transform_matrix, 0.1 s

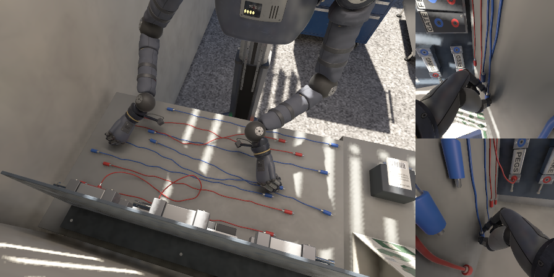R 428 -487 13, 5 -76 -65, 100 6 0, 2, tips 14 34 125, 16 59 127, 6 44 74, -10 41 65, -21 39 59. L 470 183 13, 12 76 -64, -99 16 0, 3, tips 15 -34 124, 15 -60 127, 7 -44 74, -10 -40 66, -21 -39 60. Base. Camera 780 11 848, -46 -13 -88, -24 97 -1
right matrix: -0.041 0.998 0.050 0.428 0.644 0.064 -0.762 -0.487 -0.764 0.001 -0.645 0.013; gripper: 0.002; thumb: 0.014 0.034 0.125; index: 0.016 0.059 0.127; middle: 0.006 0.044 0.074; ring: -0.010 0.041 0.065; little: -0.021 0.039 0.059
left matrix: -0.103 -0.987 0.122 0.470 -0.633 0.160 0.757 0.183 -0.767 0.001 -0.642 0.013; gripper: 0.003; thumb: 0.015 -0.034 0.124; index: 0.015 -0.060 0.127; middle: 0.007 -0.044 0.074; ring: -0.010 -0.040 0.066; little: -0.021 -0.039 0.060
base: 0.000 0.000 0.000

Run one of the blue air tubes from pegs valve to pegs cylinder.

right matrix: -0.043 0.998 0.046 0.428 0.645 0.063 -0.761 -0.487 -0.763 -0.003 -0.647 0.011; gripper: 0.000; thumb: 0.017 0.052 0.118; index: 0.020 0.040 0.119; middle: 0.006 0.044 0.071; ring: -0.010 0.041 0.063; little: -0.020 0.039 0.056
left matrix: -0.107 -0.987 0.117 0.469 -0.634 0.158 0.757 0.183 -0.765 0.007 -0.643 0.011; gripper: 0.000; thumb: 0.017 -0.049 0.119; index: 0.018 -0.042 0.120; middle: 0.007 -0.044 0.071; ring: -0.010 -0.040 0.063; little: -0.020 -0.039 0.057
